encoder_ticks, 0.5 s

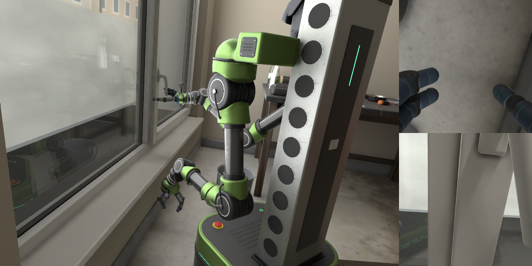R joints -18 37 85 68 -71 29, 745 148 716, 76 65 1, 64 -74 19, 126, tips 0 -75 145, 12 72 147, -12 76 146. L joints -1 -20 113 157 66 54, 385 238 240, 2 -13 -99, 69 72 -8, 54, tips 0 36 145, 12 -35 146, -12 -35 147. Torso joints 108. Camera -584 794 967, 78 -55 -29, -55 -83 10
1847,2475,3019,2827,1235,2379,126,0,-75,145,12,72,147,-12,76,146,2039,1820,3337,3829,2799,2659,54,0,36,145,12,-35,146,-12,-35,147,108

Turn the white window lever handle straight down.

1811,2454,3043,2917,1310,2494,116,0,-75,145,12,55,152,-12,33,154,2039,1820,3338,3830,2798,2659,55,0,36,145,12,-35,146,-12,-35,147,108
